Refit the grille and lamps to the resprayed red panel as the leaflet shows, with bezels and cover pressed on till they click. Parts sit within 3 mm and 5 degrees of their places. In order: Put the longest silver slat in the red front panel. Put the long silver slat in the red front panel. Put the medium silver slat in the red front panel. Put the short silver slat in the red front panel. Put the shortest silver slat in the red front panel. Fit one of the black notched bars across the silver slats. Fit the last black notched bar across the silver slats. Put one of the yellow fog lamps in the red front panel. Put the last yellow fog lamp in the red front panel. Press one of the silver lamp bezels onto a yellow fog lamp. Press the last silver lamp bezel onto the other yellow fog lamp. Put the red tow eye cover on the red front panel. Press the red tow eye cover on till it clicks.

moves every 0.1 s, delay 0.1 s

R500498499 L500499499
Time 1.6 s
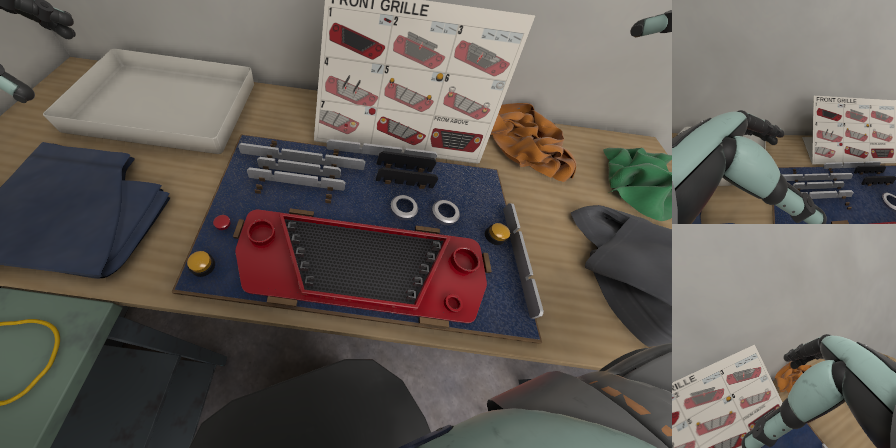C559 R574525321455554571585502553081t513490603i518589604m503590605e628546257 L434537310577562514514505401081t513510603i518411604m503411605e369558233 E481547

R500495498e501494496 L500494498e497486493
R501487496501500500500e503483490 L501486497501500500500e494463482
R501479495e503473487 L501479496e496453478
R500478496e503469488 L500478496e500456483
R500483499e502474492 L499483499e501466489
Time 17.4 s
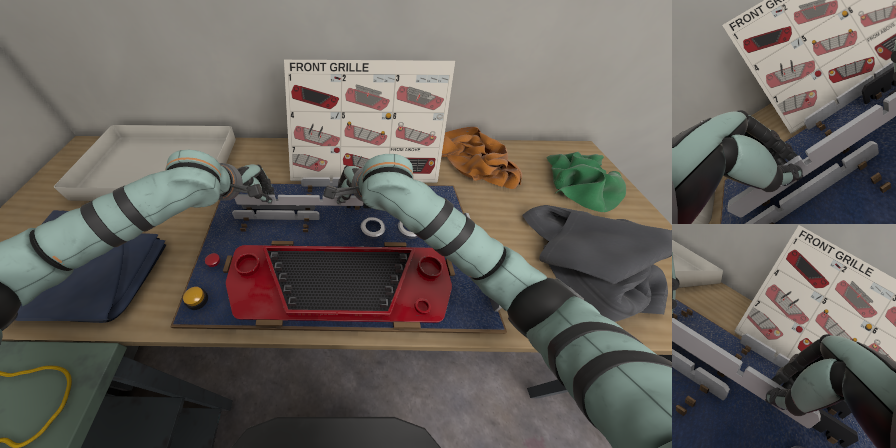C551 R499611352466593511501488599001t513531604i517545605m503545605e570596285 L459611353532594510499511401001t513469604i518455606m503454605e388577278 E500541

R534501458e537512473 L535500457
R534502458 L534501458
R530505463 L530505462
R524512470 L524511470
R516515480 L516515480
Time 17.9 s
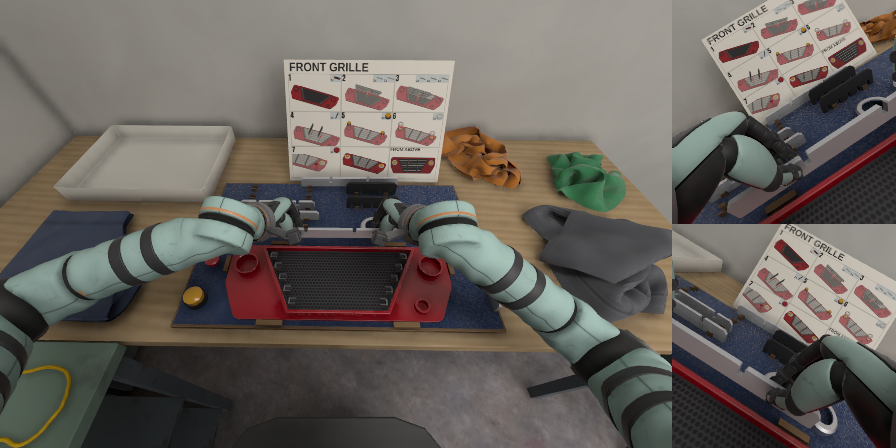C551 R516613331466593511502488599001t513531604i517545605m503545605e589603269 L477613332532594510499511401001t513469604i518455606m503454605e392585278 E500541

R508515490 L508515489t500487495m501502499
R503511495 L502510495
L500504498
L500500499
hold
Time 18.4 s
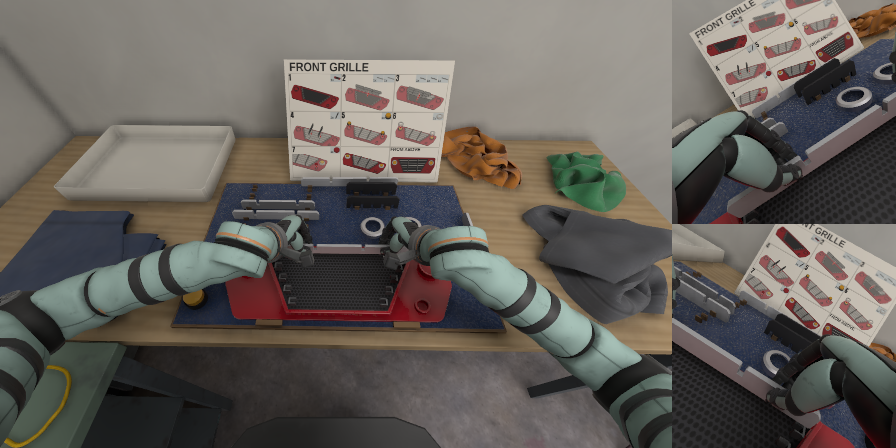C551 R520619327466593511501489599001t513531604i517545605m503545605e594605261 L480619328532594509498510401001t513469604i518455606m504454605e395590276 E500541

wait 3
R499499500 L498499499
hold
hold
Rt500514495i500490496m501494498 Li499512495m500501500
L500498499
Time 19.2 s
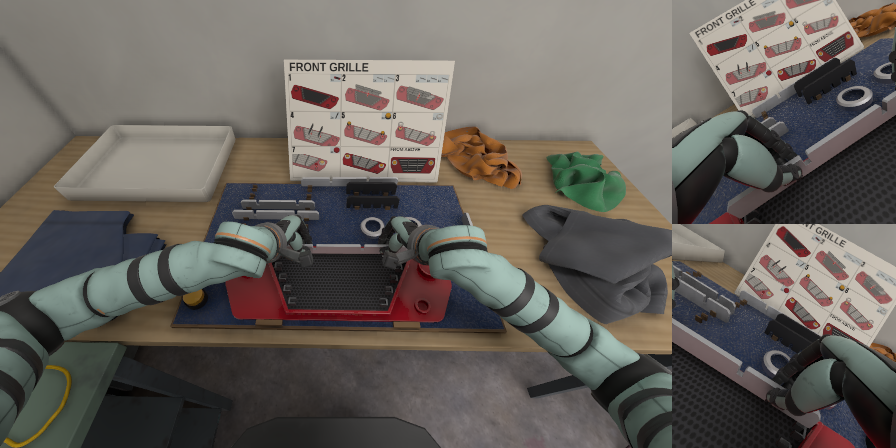C551 R519619328466593510501489599001t513531604i517545605m503545605e594605262 L480619328532594509498510401001t513469604i518455606m504454605e395590276 E500541

hold
R500501499 L500501500
R500504499500501500500 L500504500500501500500
R500505498 L500506500
R500506498 L499506499
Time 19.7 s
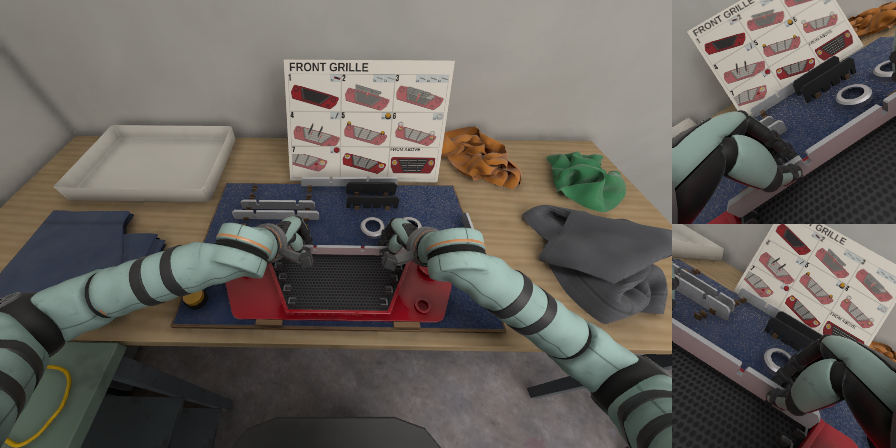C551 R520621327466594511502489599001t512531604i517545605m503545606e594606261 L480621328532594509498510401002t513469604i519455606m504454605e395591276 E500541

R500506499 L500506499e499499499
R500506499 L500507499
R500506499 L500506499
R500505499 L500504499
L499502499
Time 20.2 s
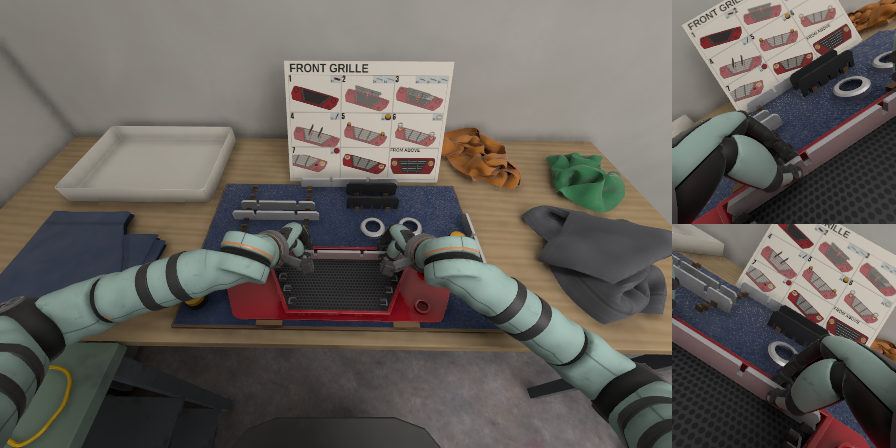C551 R520625328466594511502489599001t512531604i517545605m503545606e594607259 L480625329532594509498510401002t513469604i519456606m504454605e395592275 E500541

R500499499
hold
hold
Rt500507498i500495499m500497499 Lt500493498i499506498
Rt499500500i500499500m500499500 Lt500501500i500501500m500501500
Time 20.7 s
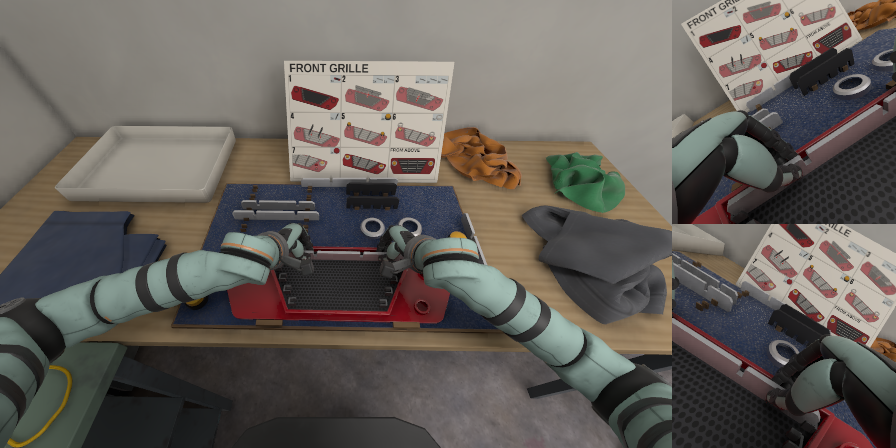C551 R519626328466594511502489599001t512531604i517545605m503545606e594608259 L479626329532594509498510401002t513469604i519455606m504454605e395592274 E500541

Rt500499500i500501500m500501500 Li500499500m500499500
Rt500499500i500502500m500502500 Lt500502500i500499500m500498500
Rt500498499i500502499m500503499 Lt500502500i500498500m500497500
Rt500498500i500503500m500503500 Lt500502500i500497500m500496500
Rt500496500i500505500m500506500 Lt500503500i500496499m500496500
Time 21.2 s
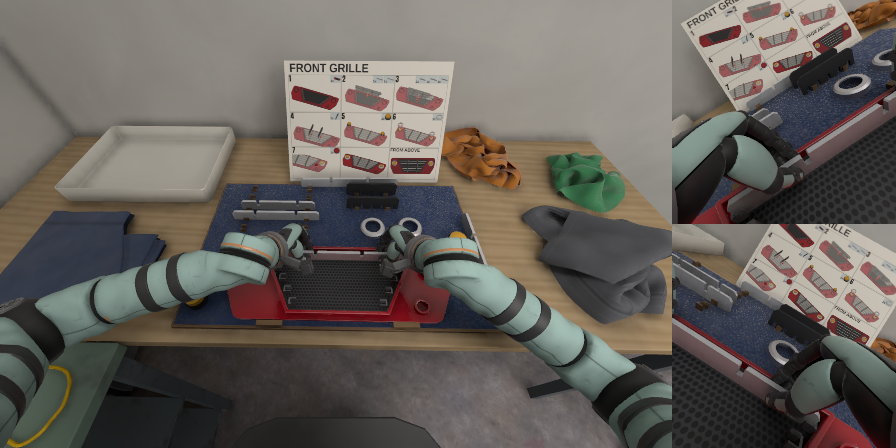C551 R520626328466594511502489599006t512528604i517547605m503547606e594608259 L479626329532594509498510401007t513472605i519453606m504452605e395592274 E500541

Rt500498500 Lt500501500i500494499
Li499496500m500498500
hold
R500496499 L501495499t499500500
R500491499 L501490499
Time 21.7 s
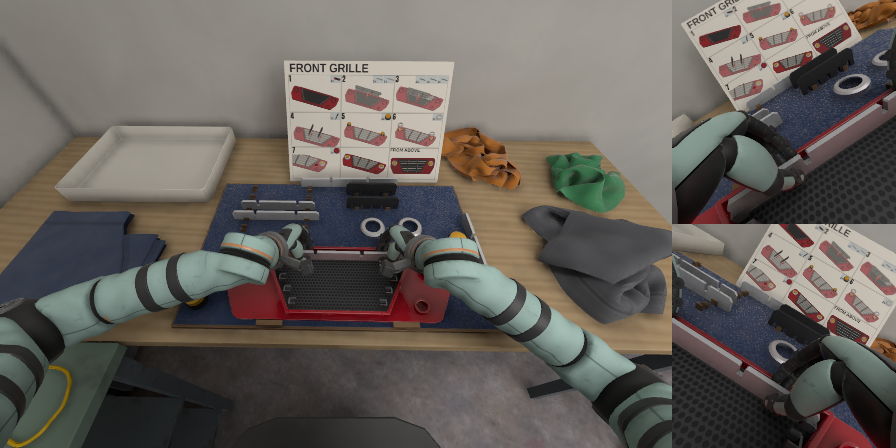C551 R520626328466594511502489599013t512526604i518552606m503552606e594608259 L479626329532594509498510401013t513473605i518447606m504448605e395592274 E500541

R499482501 L500482504
R497472505 L499474511
R494472515499500500500t500499500i500502499m500501499 L498475523500500499500t500504500i500497500m500496500
R490479529499500499500 L497484538
R486488540i500502500m500501500 L496492547500500499500t500503500
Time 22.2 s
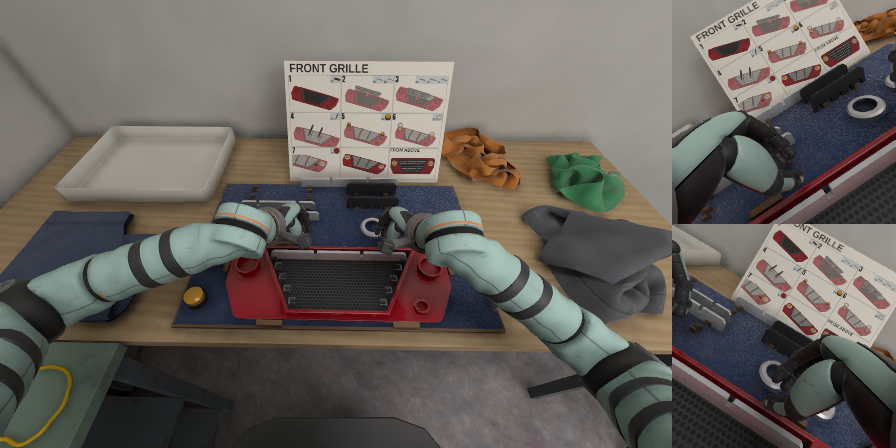C551 R518615333466594510502490599014t512526604i518552605m503553605e591605266 L479616337533594509498510401016t512475605i518446606m504446605e395587279 E500541

R484494544 L497496550
R484497544499500500500 L497497550501500499500
R484498545 L496498549
R485498545 L496498549501500499500e522488518
R485498545501501499500 L496498550e527487519
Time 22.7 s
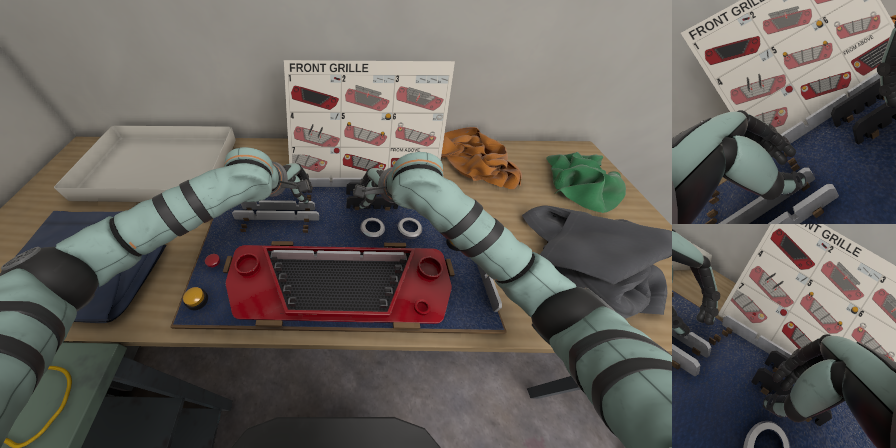C551 R510613355467594507502493600016t512525604i518554605m503554605e578597282 L477615361534594508497509400020t512477605i518445606m504444605e404581287 E500541

R485499545500501499500 L497501547e531490517
R484499545 L497505542502499499500e534492515
R486502541 L498507531
R488508534 L498508516
R492511523501500499500 L499507505
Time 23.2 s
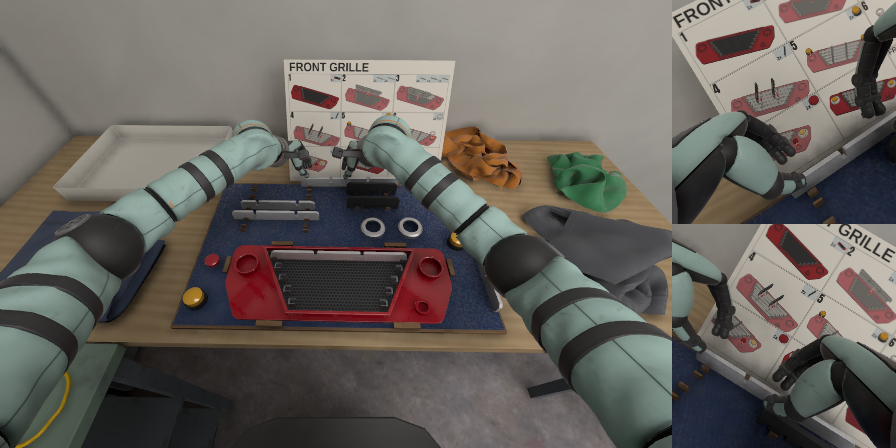C551 R500615381468595506502494600016t512525604i518554605m503554606e560584294 L476618386536593508498510401020t512477605i518445606m504444605e419575295 E500541

R497511511
R500508503 L500500499
hold
L501498498
hold
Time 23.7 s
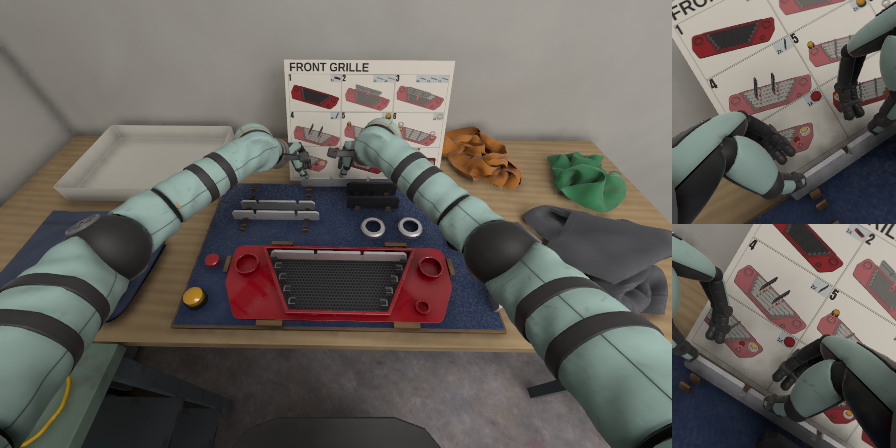C551 R499619387469595507502494600016t512525604i518554605m503554606e551579296 L475619387535593509498511401020t512477605i518445606m504444605e422576296 E500541

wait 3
L501498498
R500498497 L502498497
hold
L500498498
R501498498
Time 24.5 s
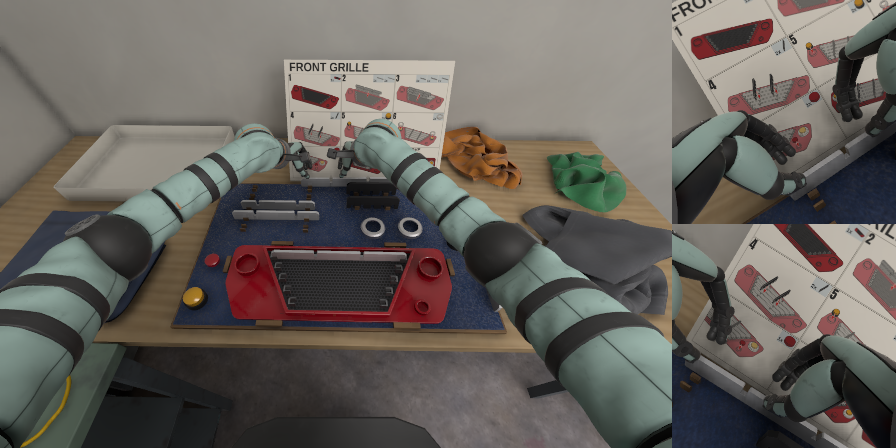C551 R499619387469595507502493600016t512525604i518554605m503554606e551579296 L476619387535593509498511401020t512477605i518445606m504444605e421576296 E500541

hold
R500502499 L500502498
R500506499500499501500 L499506498500499500500
R500510499501498501500 L498510497500498500500
R500513499501498500500t500503500i500497500m500497500 L498513497500498500500t500496500i500505500m500503500
R500511498t500505500i500495500m500494500 L499512498t500494500i500507500m500505500
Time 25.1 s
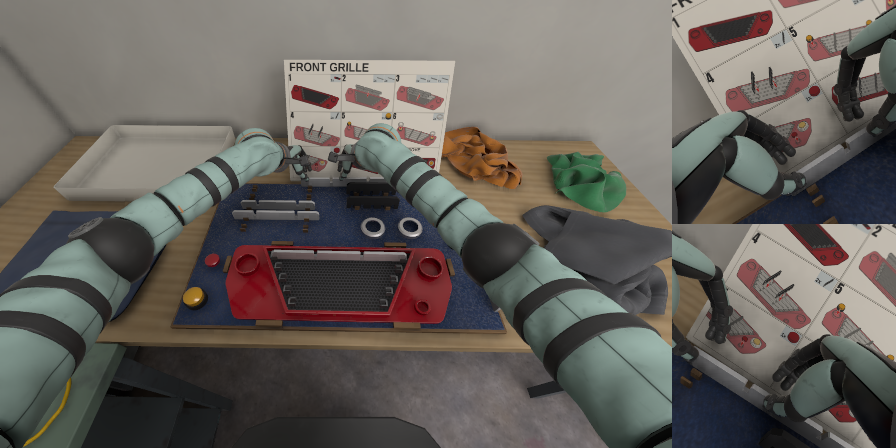C551 R499623387468595507500493600016t512525604i518554605m503554606e550580296 L475622387535593510499511401020t512477605i518445606m504444605e422577295 E500541

R500507498i500495500 L500507498t500494500i500507499
R501503498t500505500i500494500m500494500 L501503498t500495500i500508499m499505500
Rt500504500i500494500m500494500 Lt500495500i500507500m499505500
Rt500505500i500494500m500494500 Lt500495500m500505500
Rt500502499i500497499m500498499 L500498498t500500499i499500500m500505500
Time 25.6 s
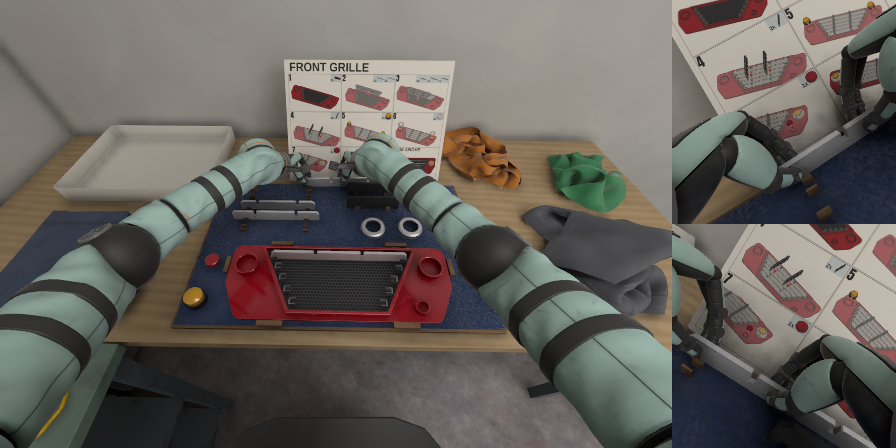C551 R499627387468595507500493600005t512530605i518548606m503547606e549581296 L475627387535593510500511401007t513471605i518453606m503450605e423579295 E500541

Rt501508497i500496498m501498498 Li499500499m500505500
Rt502513495i499493497m501496497 Lt500494498i499506498m500501499
Rt502515494i499492496 Lt501487497i500508497m500501499
Rm500494497 Lt501482494i499510496m500501498
Lt501481494i499510496m500503498
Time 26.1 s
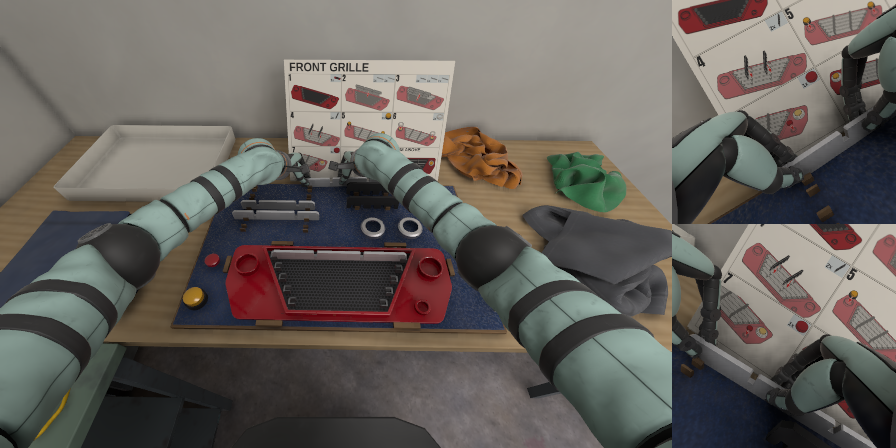C551 R499627387468595507500493600001t513532604i517545605m504546606e548581296 L475627387535593510500511401002t513471605i518457606m503455605e423579295 E500541

R500496498 L500497498t501482494
R500491498t501514495 L500492498t501483494
R501485497 L500485498m501502499
R501478496 L501477497
R500472495 L500472495
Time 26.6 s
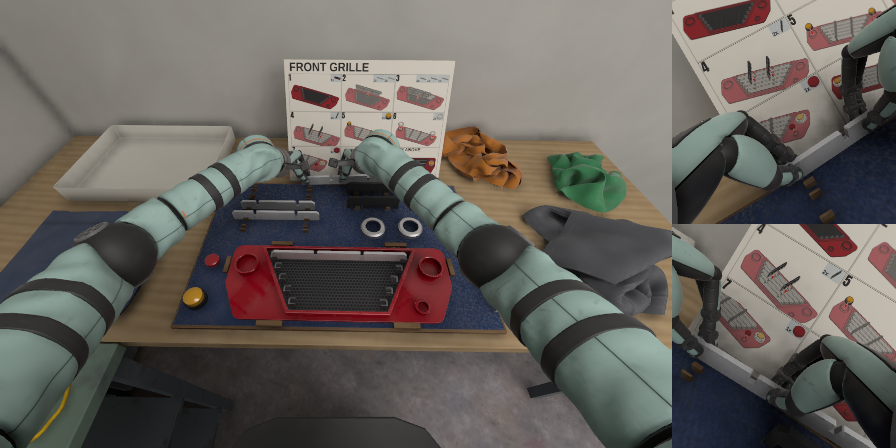C551 R498624387468595507500493600001t512531604i517545605m503546605e550580296 L475624387535593510501511401001t513470605i518457606m503456604e422578295 E500541

R500472488e514498501 L499473488
R498476478501500500500 L498477479
R496485466 L496484467
R495491456 L495491456e466504485
R495496450 L494496450e466505482
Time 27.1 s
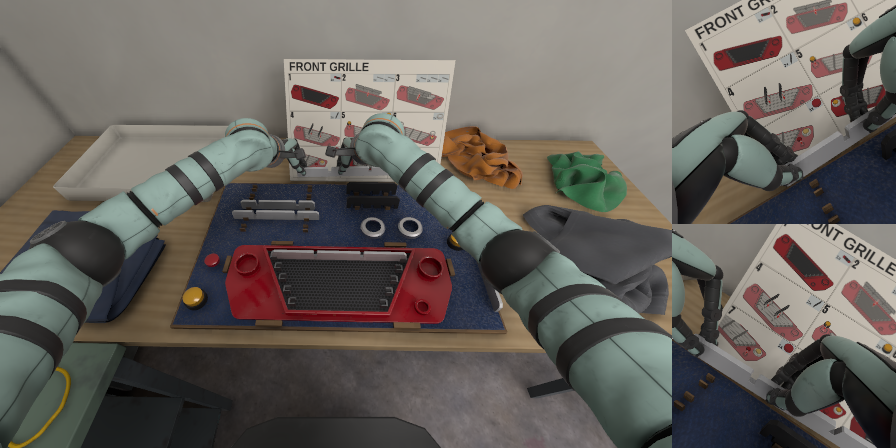C551 R497612378469595508500491600001t512531604i517545605m503545605e559584294 L474612378535593511501511401001t513470605i518457606m504455604e411576292 E500541

R494499449 L494498449499502500500
R494500449499501500500 L494499449
R494500448 L494500449
R494500448 L494500449
R494500449500500500500e504518483 L495500449499502500500
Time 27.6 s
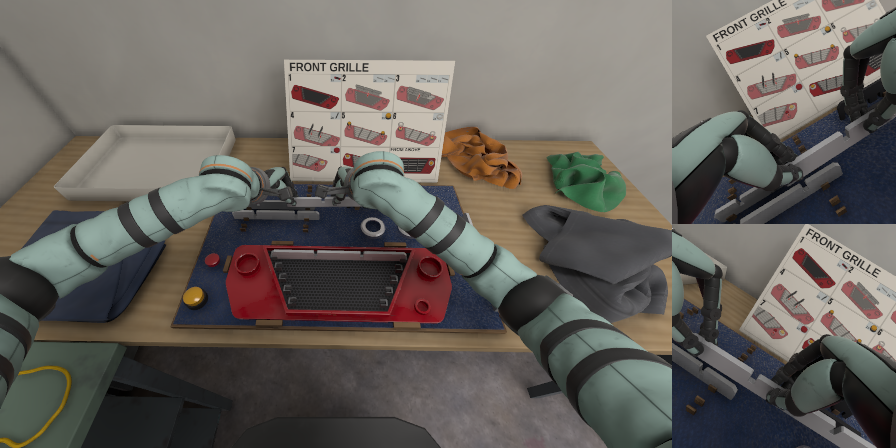C551 R494611351468594509501491600001t512531604i517545605m503545605e567597285 L471611351535593511500512401001t513470605i518457606m504455604e393580281 E500541

R494501450 L495501451
R495504452 L495504453
R496510461 L496510461499501500500
R497514471499501499500 L497515471
R498515482 L499515483
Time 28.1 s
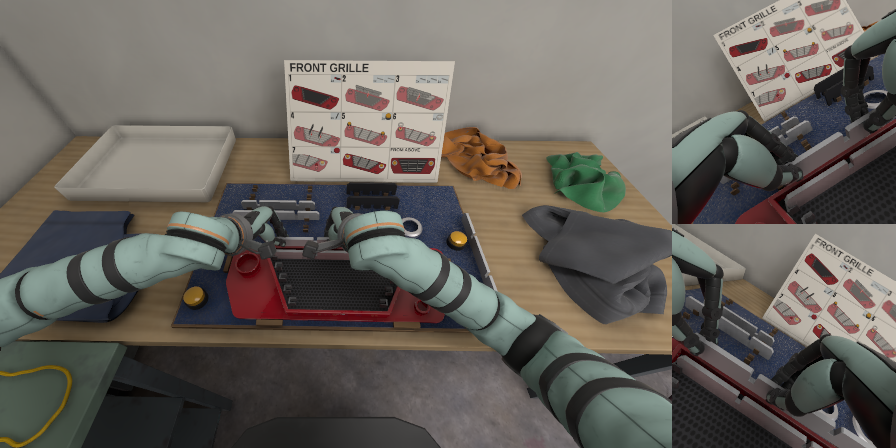C551 R492613328468594510502490599001t512531604i517545605m503545605e568608274 L468613328536593511499512401001t513470605i518457606m504455604e383583270 E500541

R499513492499500500500e505503495 L500513492e498504495
R501507497 L501507497
hold
hold
R500498499 L500498498
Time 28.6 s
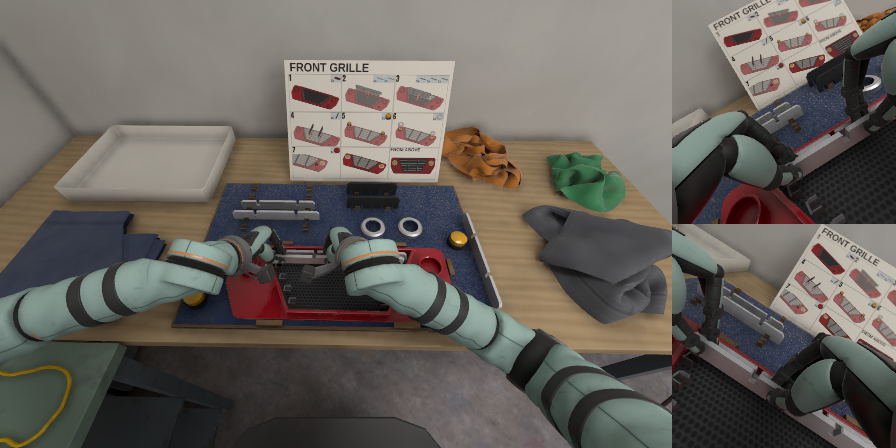C551 R491619321469594510502491600001t512531604i517545605m503545605e569611271 L467619322536593510498511401001t512470605i518457606m504455604e382586266 E500541

hold
hold
R501498500 L501499500
R501499501
hold
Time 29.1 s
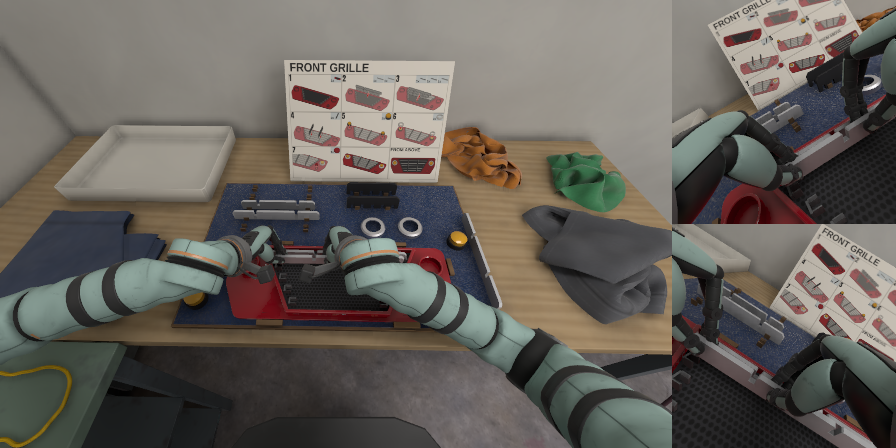C551 R491619321469594509502491600001t512531604i517545605m503545605e569611271 L467619322536593509498511401001t512470605i518457606m504455604e382586266 E500541

hold
hold
R500499498500501500500 L500500499500502499500
R500500497500502499500 L500502499500503499500
R500503497 L500504499
R500506498501501500500 L500506498i499509497
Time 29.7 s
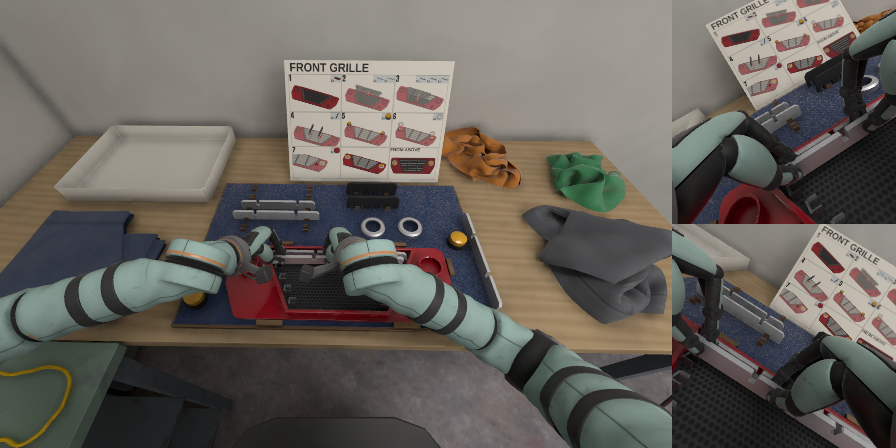C551 R491620321469595510503491600001t512531604i517545605m503545605e568611271 L467620322537593509496511401001t512470605i518457606m504455604e381585265 E500541

R501507499 L500507499501500500500
R501507499 L501507499
R501507499 L501507499
R501506499 L501505499
L500502499
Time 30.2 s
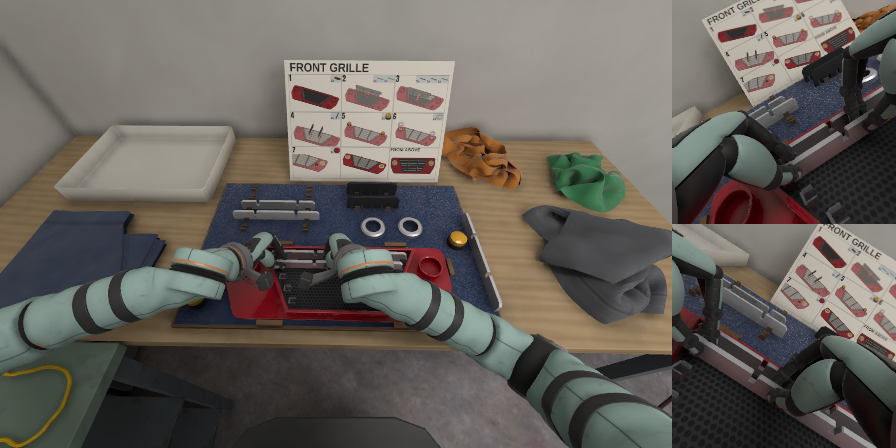C551 R491624321470595511504490599001t512532604i517545605m503546605e569612269 L467625322537593509496511401001t512469605i519456606m504455604e382588264 E500541

Ri500493498
R500499499
hold
L500499499
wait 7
Lt502484494
Rt501507498i500497499m500497499 Lt501492498i499504499m500501500
Rt500499500i500501500m500501500 Lt500501500i500499500m500499500
hold
Rt500499500i500502500m500502500 Lt500501500i500498501m500498500
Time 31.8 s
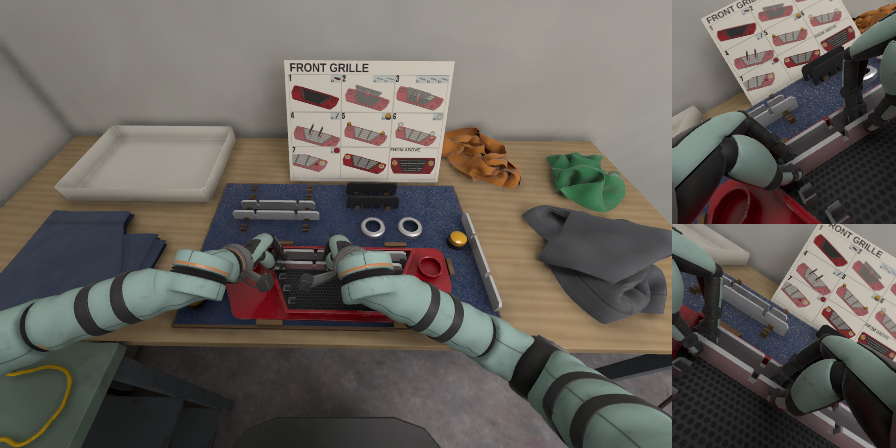C551 R491625321469595511504490599002t512531604i518545606m503546606e569612269 L467625322537593509496512401002t513470605i518456606m504456604e382588264 E500541

Rt500498500i500502500m500503500 Lt500502499m500497500
Rt500497500i500504500m500504500 Lt500503499i500495500m500495500
Rt500496500m500505500 Lt500505499i500490498m500491501
Rt500499500m500505500 Lt500502500i500490498m500490502
Rm500505501 L501498500i499495499m499489502
